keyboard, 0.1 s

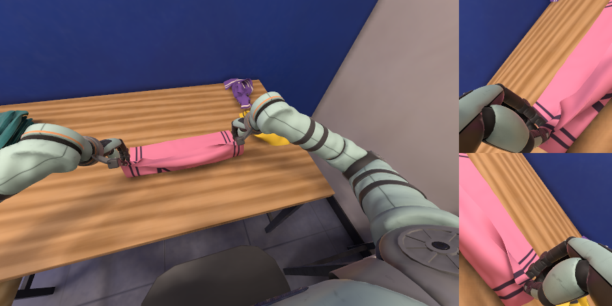R 47 411 357, 2 100 -3, -47 4 88, 0, tips 11 38 102, 18 47 105, 3 46 104. L -296 413 264, 1 100 -3, 11 -3 -99, 0, tips 14 -36 102, 17 -48 105, 3 -48 105. Base. Head -15 45. Camera 1339, 3 80 60, 100 -4 0

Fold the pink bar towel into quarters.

R> a3 w10 k1 L> a3 w9 k1
